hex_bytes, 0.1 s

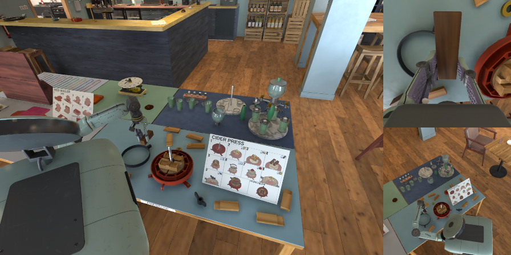R -327 811 939, 6 100 -1, 93 -6 -36, 35. Base. Camera 952, -2 62 79, 100 4 0

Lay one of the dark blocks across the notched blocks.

75890A7CF7E87FA7E6FFF800800800
